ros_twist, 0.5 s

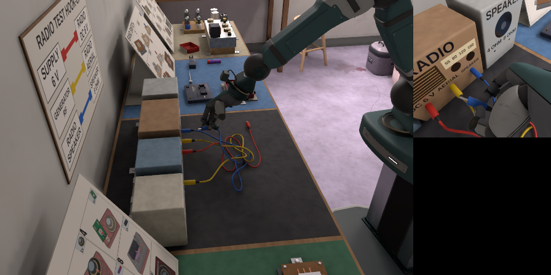R 657 -85 72, 48 50 -72, 32 -86 -39, 0, tips 18 36 106, 19 56 107, 7 45 62. Base. Camera 833 772 655, -16 -81 -57, -98 22 -3

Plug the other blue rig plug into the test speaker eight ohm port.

twist: {linear: {x: -0.009, y: -0.227, z: -0.019}, angular: {x: 0.27, y: 0.35, z: -0.62}}
gripper: {position: 0.000}
thumb: {thumb_x: 0.000, thumb_y: 0.000, thumb_z: 0.000}
index: {index_x: 0.000, index_y: 0.000, index_z: 0.000}
middle: {middle_x: 0.000, middle_y: 0.000, middle_z: 0.000}
cmd_vel: {linear: {x: 0.000, y: 0.000}, angular: {z: 0.000}}
